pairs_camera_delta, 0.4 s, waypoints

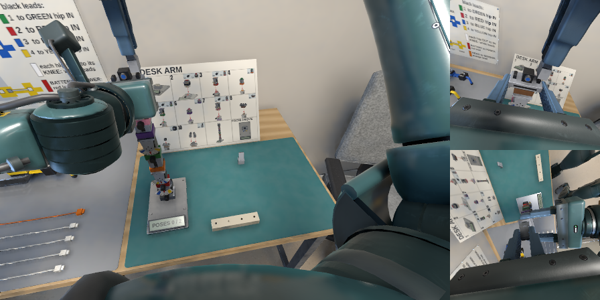R -156 -170 333, -1 69 72, 18 71 -68, 17. L -175 -115 378, -18 -48 86, 98 -16 12, 57. Base. Head -30 45. Camera 560, 0 -71 -71

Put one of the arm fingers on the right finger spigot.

R: position x=+0 y=+1 z=+3 rotation rx=-0.5 ry=+0.1 rz=-0.1 grip=-17 | L: position x=+0 y=+0 z=+0 grip=-10 | base forward=+0 left=+0 turn_left=+0.0 | head pan=+0.1 tilt=+0.0
